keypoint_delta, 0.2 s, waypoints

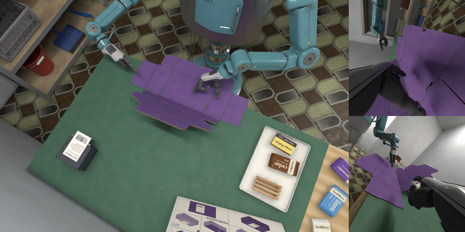R -310 950 559, 28 90 -32, 61 -43 -67, 0, tips 26 83 87, 27 143 97, 5 40 64. L 68 958 413, -17 82 -54, 95 -1 -31, 67, tips 19 8 125, 16 -104 125, 6 -44 75. Base. Camera 1847, -8 95 31, 100 8 0

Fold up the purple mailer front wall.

R543536584498502506498503506i501501500m500500501 L446482474522533563515532572t497504499i499498499m500500500 B500500500
